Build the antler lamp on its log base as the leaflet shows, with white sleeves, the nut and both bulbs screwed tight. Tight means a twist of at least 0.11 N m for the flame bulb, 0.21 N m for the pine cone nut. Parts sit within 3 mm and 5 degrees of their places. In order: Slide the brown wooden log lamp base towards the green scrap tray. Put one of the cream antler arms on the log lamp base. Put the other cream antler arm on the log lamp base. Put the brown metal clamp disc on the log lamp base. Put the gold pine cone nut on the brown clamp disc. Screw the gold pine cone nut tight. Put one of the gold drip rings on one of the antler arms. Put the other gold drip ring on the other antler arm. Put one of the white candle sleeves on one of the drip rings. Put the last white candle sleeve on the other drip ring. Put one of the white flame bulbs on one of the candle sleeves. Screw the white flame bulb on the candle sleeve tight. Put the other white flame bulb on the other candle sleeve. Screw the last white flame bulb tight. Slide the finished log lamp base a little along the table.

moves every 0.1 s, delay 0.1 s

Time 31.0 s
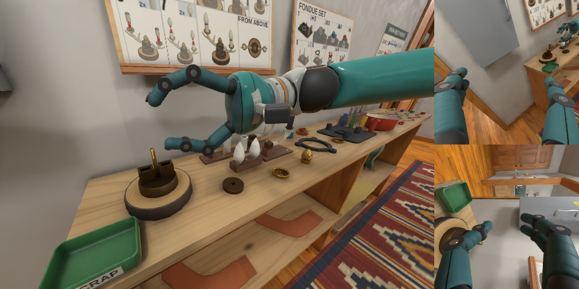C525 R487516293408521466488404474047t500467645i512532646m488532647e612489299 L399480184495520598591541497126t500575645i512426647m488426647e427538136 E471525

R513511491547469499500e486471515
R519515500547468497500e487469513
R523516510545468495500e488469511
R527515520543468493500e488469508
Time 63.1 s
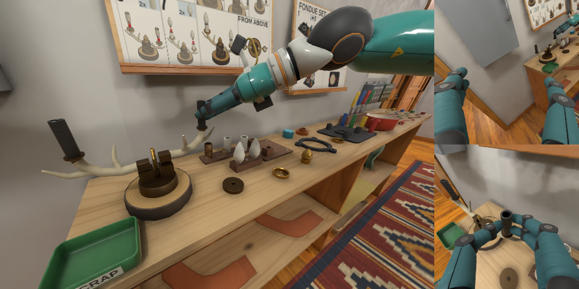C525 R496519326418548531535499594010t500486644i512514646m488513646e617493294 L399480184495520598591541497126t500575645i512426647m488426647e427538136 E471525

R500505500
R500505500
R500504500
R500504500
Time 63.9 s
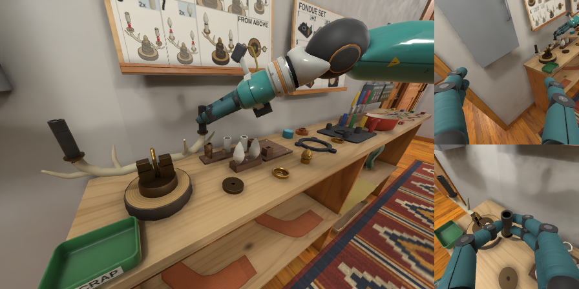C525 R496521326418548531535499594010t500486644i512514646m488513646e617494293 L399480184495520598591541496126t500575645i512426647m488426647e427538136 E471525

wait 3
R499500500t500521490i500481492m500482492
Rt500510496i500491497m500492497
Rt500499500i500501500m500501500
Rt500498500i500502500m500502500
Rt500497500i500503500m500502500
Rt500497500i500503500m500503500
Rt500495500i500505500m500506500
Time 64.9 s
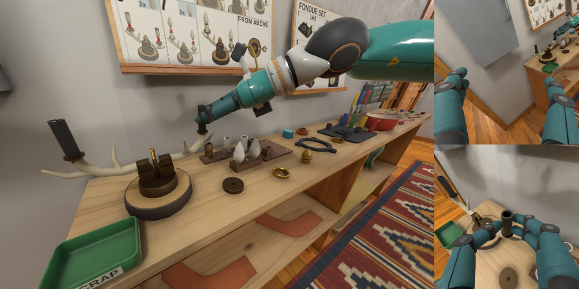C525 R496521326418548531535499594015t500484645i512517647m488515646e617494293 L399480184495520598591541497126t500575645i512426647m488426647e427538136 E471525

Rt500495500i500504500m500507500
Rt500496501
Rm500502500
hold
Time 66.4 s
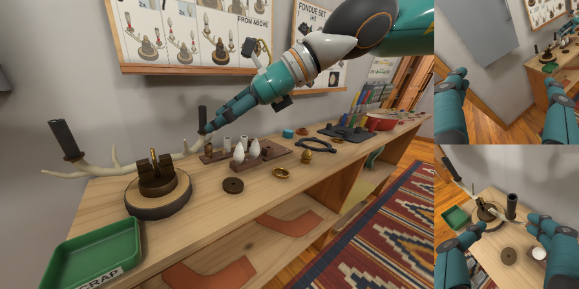C525 R506524319429567522528498596070t500456646i512543647m488543646e620479294 L399480184495520598591541497126t500575645i512426647m488426647e427538136 E471525

R509526491496486476500
R507527496497484476500
R505528499498483477500
R504528500499483477500
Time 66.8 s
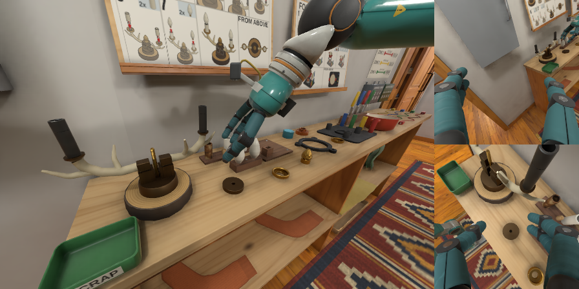C525 R510536316454588506506497600071t500456646i512543647m488544647e610482302 L399480184495520598591541497126t500575645i512426647m488426647e427538136 E471525

R503526502500483478500
R502525505501483478500
R501522506502485481500
R500518505503487484500
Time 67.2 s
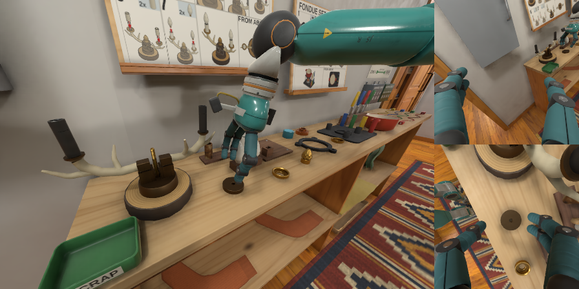C525 R512547316480598498482499598071t500456646i512543647m488544647e598486308 L399480184495520598591541497126t500575645i512426647m488426647e427538136 E471525

R500513504503491488500
R499508503502495493500
R500503502501498497500
R500501501
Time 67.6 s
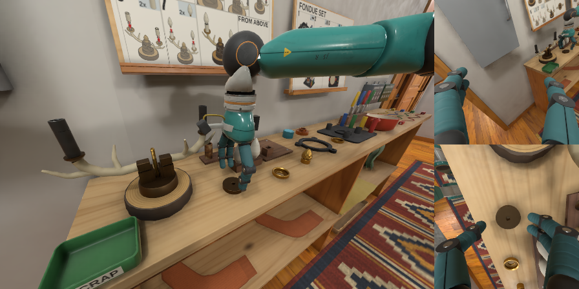C525 R513553318499600499468500595071t500456646i512543647m488544647e588489311 L399480184495520598591541497126t500575645i512426647m488426647e427538136 E471525

hold
R500500500500500500500
R500500500t500504500i500496500m500496500
R500503500i500497500m500497500
R500507500t500513498i500490499m500490499
R501510500t500503500i500497500m500497500
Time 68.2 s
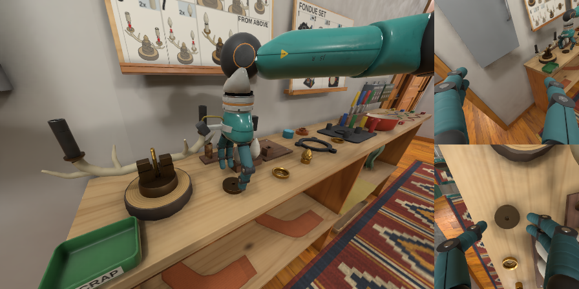C525 R513554319500600500467500595065t500459646i512541647m488541646e587489311 L399480184495520598591541497126t500575645i512426647m488426647e427538136 E471525

R501511500t500513498i500489499m500489499
R500509500t500496501i500502501m500502501
R500506500
R500503500
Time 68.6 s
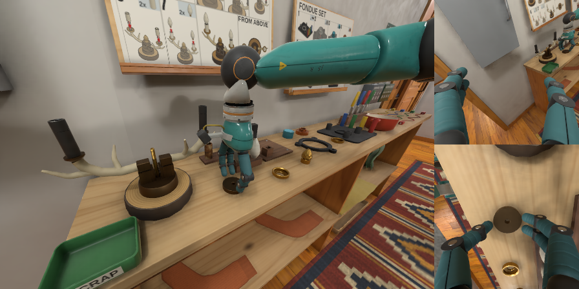C525 R513558319500600500467500594052t500466645i512535647m488535646e587491311 L399480184495520598591541497126t500575645i512426647m488426647e427538136 E471525

Ri500502500m500502500
hold
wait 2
R500502501
R500503501
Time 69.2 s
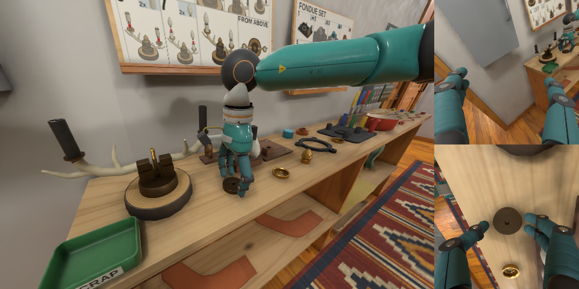C525 R513558319500600500467500594060t500461646i512538647m488538647e587491311 L399480184495520598591541497126t500575645i512426647m488426647e427538136 E471525

R500504500
R500505500
R500506500501500499500
R500505500
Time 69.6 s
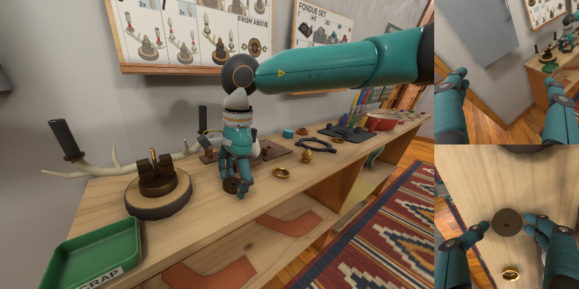C525 R513560319500600500467500594060t500461646i512538647m488538647e587492311 L399480184495520598591541497126t500575645i512426647m488426647e427538136 E471525

R500500500499500500500
hold
R500500500500500500500
hold
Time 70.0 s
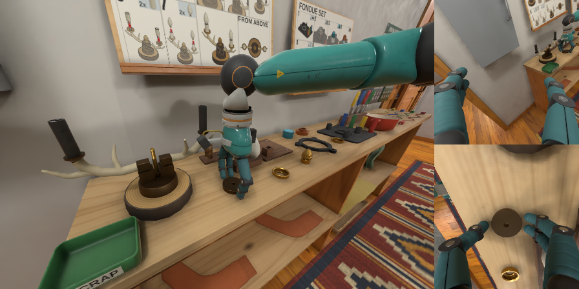C525 R513560319500600500467500595060t500461646i512538647m488538647e587492311 L399480184495520598591541497126t500575645i512426647m488426647e427538136 E471525

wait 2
Rt500505500i500495500m500495500
hold
Rt500505500i500495500m500495500
Rt500505500i500495500m500495500
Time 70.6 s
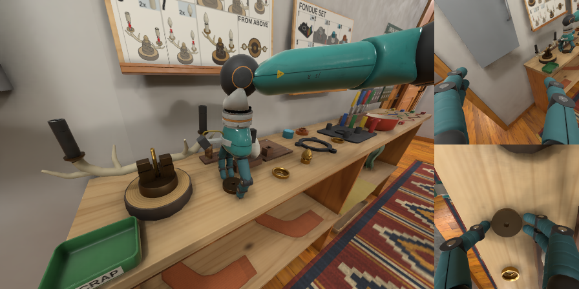C525 R513560319500600500467500595054t500464646i512535647m488535647e587492311 L399480184495520598591541497126t500575645i512426647m488426647e427538136 E471525

Rt500505500i500495500m500495500
Rt500500499i500495500m500495500
Rt500502500i500499500m500499500
Rt500509498i500495499m500494499
R501500499t500516497i500491498m500491498
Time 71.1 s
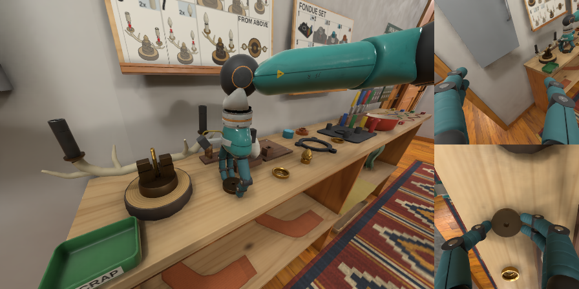C525 R513560319500600500467500595048t500465646i512531647m488532647e587492311 L399480184495520598591541497126t500575645i512426647m488426647e427538136 E471525

Rt500519495i500488497m500487497
Ri500487497m500486497
Ri500486496m500485496
hold
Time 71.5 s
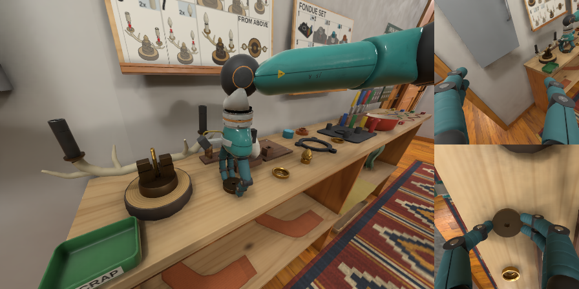C525 R513560319500600500467500594045t500469645i512531647m488532647e587492311 L399480184495520598591541497126t500575645i512426647m488426647e427538136 E471525

Ri500486497
hold
hold
R500497500
R500493499
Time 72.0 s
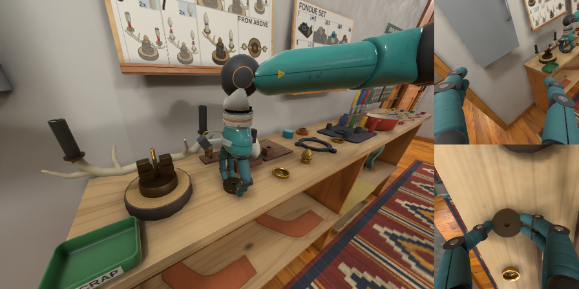C525 R513560319500600500467500595045t500469645i512530647m488531647e587492311 L399480184495520598591541497126t500575645i512426647m488426647e427538136 E471525

R499483496
R497473490
R492463478500499500500
R486457469500498500500
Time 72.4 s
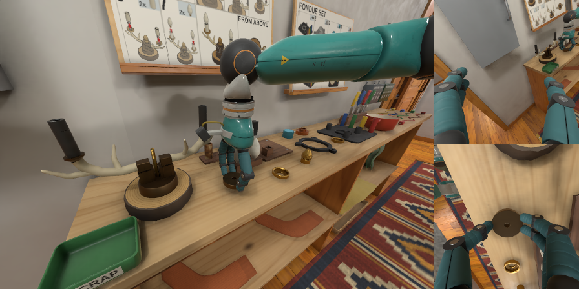C525 R512551316500600500467500594045t500469645i512530647m488531647e586488312 L399480184495520598591541497126t500575645i512426647m488426647e427538136 E471525

R477453470500498500500
R470453477
R463457488499499499500
R458463499
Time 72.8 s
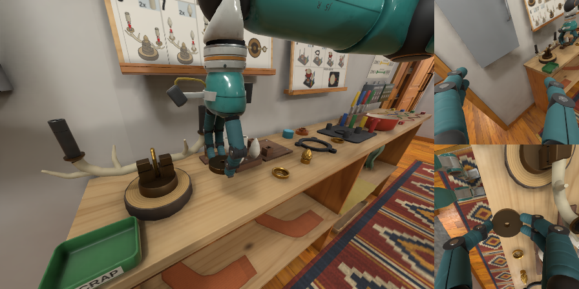C525 R502532304500600501465499594045t500469645i512530647m488531647e572481316 L399480184495520598591541497126t500575645i512426647m488426647e427538136 E471525

R457476511
R461490520500501501500
R469504522500502501500
R478511521500502500500
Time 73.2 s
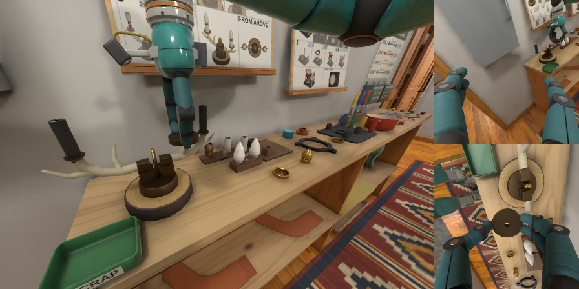C525 R484524310500600500466500594045t500469645i512530647m488531647e556478316 L399480184495520598591541497126t500575645i512426647m488426647e427538136 E471525

R487511515
R493507508501501501500
hold
hold
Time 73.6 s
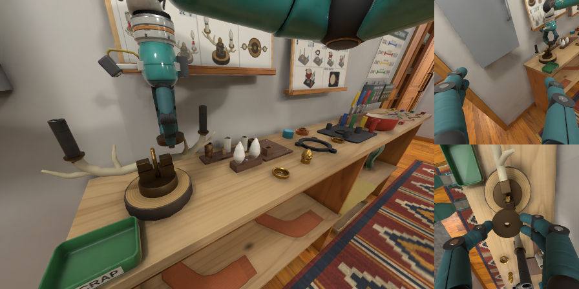C525 R479527315500600500467500594045t500468645i512530647m488531646e553479316 L399480184495520598591541497126t500575645i512426647m488426647e427538136 E471525

hold
R495500499
R489500497
R484500494
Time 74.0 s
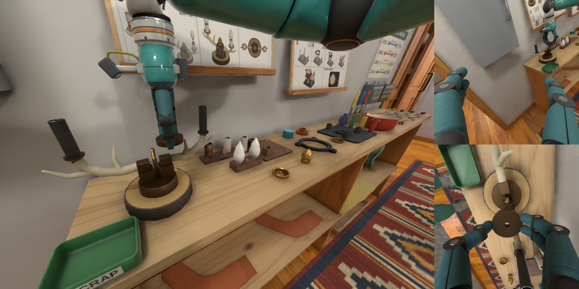C525 R478528315500600500468500595045t500468645i512530647m488531646e552479316 L399480184495520598591541497126t500575645i512426647m488426647e427538136 E471525

R482500493
R485501495
R491502497
R496502499
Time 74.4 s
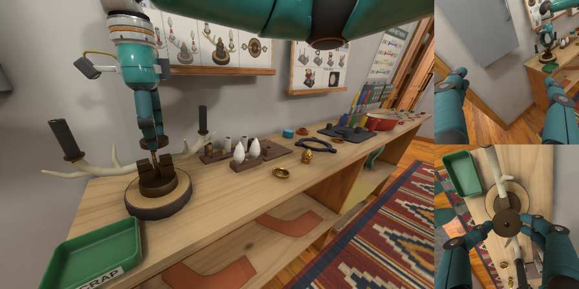C525 R471528313500600500468500595045t500468645i512530647m488531646e545479314 L399480184495520598591541497126t500575645i512426647m488426647e427538136 E471525

hold
hold
hold
R501501500
R501502500
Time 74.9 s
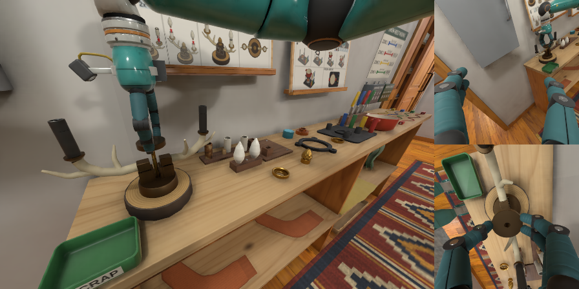C525 R470529313500600500468500595045t500468645i512530647m488531646e544479314 L399480184495520598591541497126t500575645i512426647m488426647e427538136 E471525

R500504500
R500504499
R500505499
R500505500
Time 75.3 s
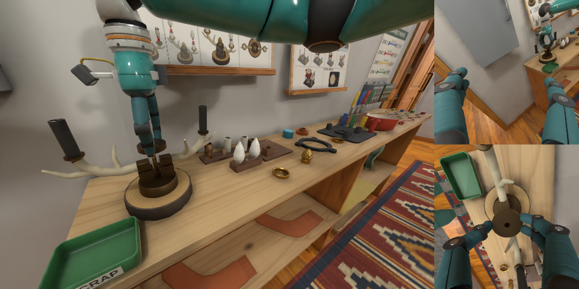C525 R470530313500600500468500595045t500469645i512530647m488531646e545480314 L399480184495520598591541497126t500575645i512426647m488426647e427538136 E471525

R500506500
R500505500
R500505500
R500505500
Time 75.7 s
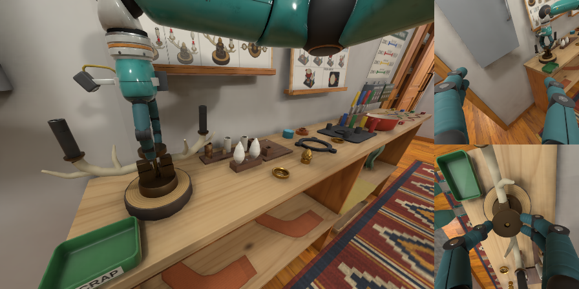C525 R470533313500600500468500595045t500469645i512530647m488531646e545482314 L399480184495520598591541497126t500575645i512426647m488426647e427538136 E471525

R501505500
R501504500
R500504500
R500505499
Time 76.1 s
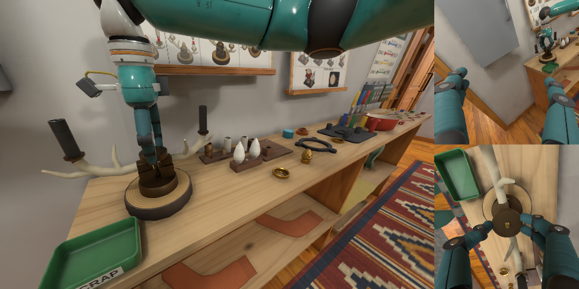C525 R470535313500600500468500595045t500469645i512530647m488531646e545482314 L399480184495520598591541497126t500575645i512426647m488426647e427538136 E471525

R500505499
R500505500
R501506500
R500499500
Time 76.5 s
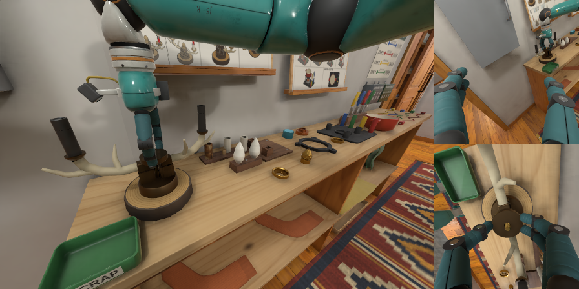C525 R470536313500600500468499595045t500468645i512530647m488531646e545483314 L399480184495520598591541497126t500575645i512426647m488426647e427538136 E471525

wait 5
Rt500511498i500492499m500491499
Rt500502500i500499500m500498500
Rt500499500i500501500m500501500
Rt500498500i500502500m500502500
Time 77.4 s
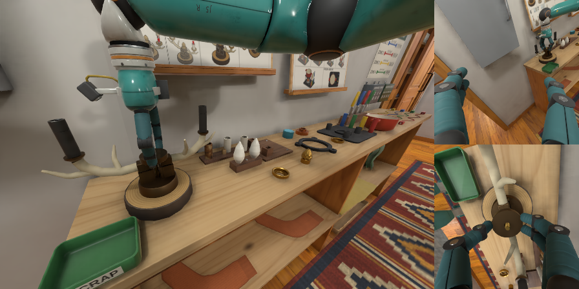C525 R470536313500600500468500595048t500467646i512531647m488532647e545483314 L399480184495520598591541497126t500575645i512426647m488426647e427538136 E471525

Rt500497500i500503500m500503500
Rt500494500i500507500m500506500
Rt500493500i500507500m500507500
Rm500505500
Rm500502500
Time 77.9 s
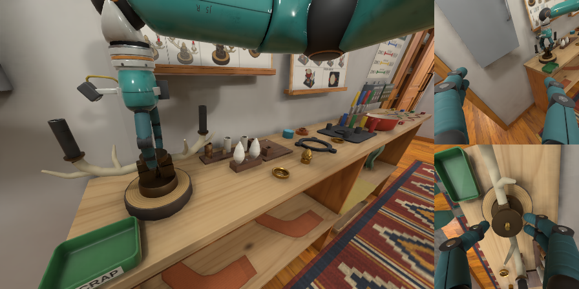C525 R470536313500600500468500595060t500461646i512538647m488539647e545483314 L399480184495520598591541497126t500575645i512426647m488426647e427538136 E471525

Rt500499500
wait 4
R501498500t500505500i500495500m500495500
R501495500
R501489501500501500500t500505500i500495500m500495500
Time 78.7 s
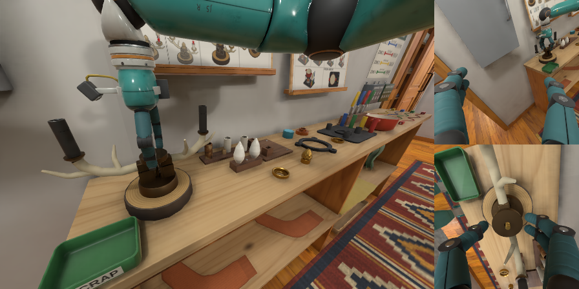C525 R470535313500600500468500595059t500461646i512537647m488538647e545483314 L399480184495520598591541497126t500575645i512426647m488426647e427538136 E471525

R503485503500502500500m500498500
R516479512500506501500t500508499i500494499m500494499
R530474522499510502500t500503499i500497499m500497499
R541477527499511502500t500499500i500500499m500499500
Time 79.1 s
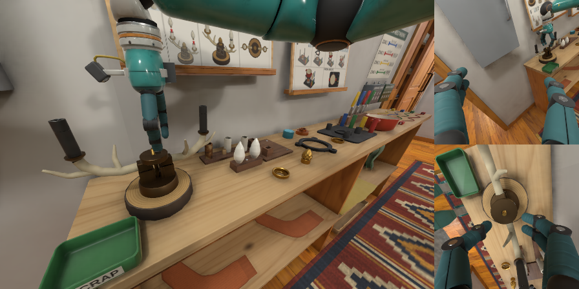C525 R477526318498600500476500597046t500468645i512531646m488532646e552478316 L399480184495520598591541497126t500575645i512426647m488426647e427538136 E471525

R546485528500511501500t500497500i500502500
R548492525500512500500
R548496521500512499500m500501500
R549502518499514499500
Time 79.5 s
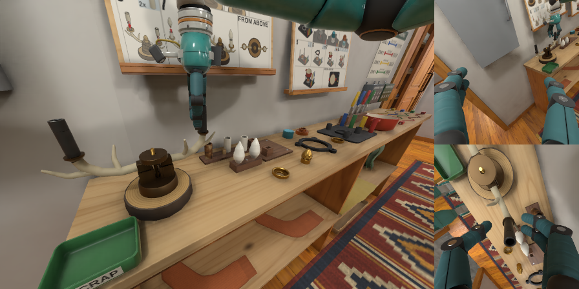C525 R497521328497600500493499600050t500466645i512533646m488533646e572475316 L399480184495520598591541497126t500575645i512426647m488426647e427538136 E471525

R551506516499516499500
R552511515499517499500
R552514515500518499500
R551517516500518499500
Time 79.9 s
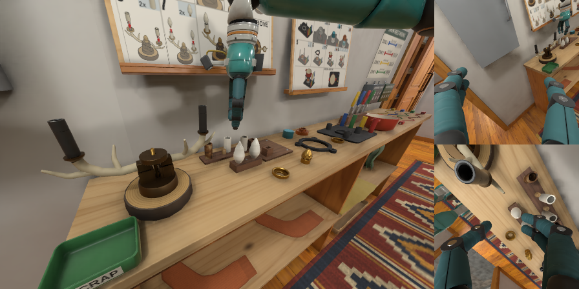C525 R517525334498600500515500599050t500465645i512533646m488533646e587475313 L399480184495520598591541497126t500575645i512426647m488426647e427538136 E471525

R548518517499518498500
R548519518499519498500
R548521518499520498500
R548520517499519498500
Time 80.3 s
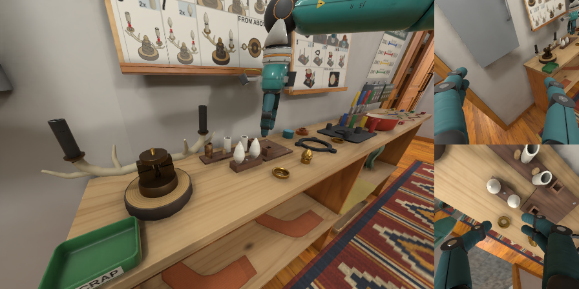C525 R541534342501600499546501589050t500465645i512533646m488533646e605474305 L399480184495520598591541497126t500575645i512426647m488426647e427538136 E471525

R549520516499519498500
R550519513500519499500
R549518509501517500500
R544515505501515500500
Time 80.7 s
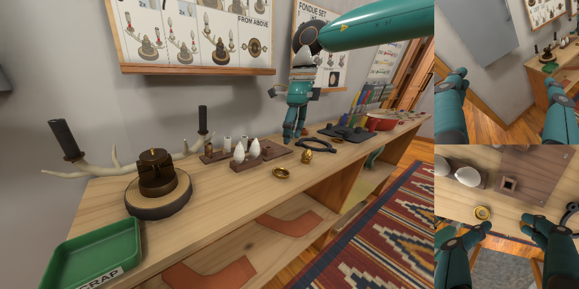C525 R560541347502600498566501575050t500465645i512533646m488533646e613473300 L399480184495520598591541497126t500575645i512426647m488426647e427538136 E471525

R537512503501512500500
R525508501502508501500
R516505500502505501500
R507502499
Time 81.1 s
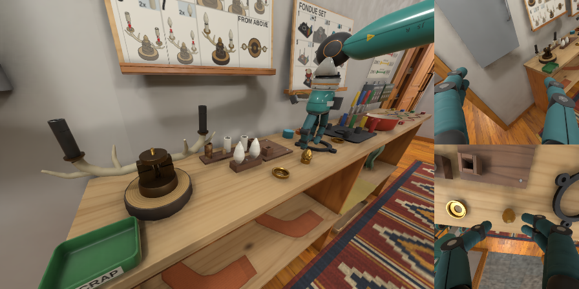C525 R575546348500600500577500563050t500465645i512533646m488533646e621469293 L399480184495520598591541497126t500575645i512426647m488426647e427538136 E471525

hold
hold
R500504500t500504500i500496500m500496500
R500509500m500495500
R499515500t500504500i500496500
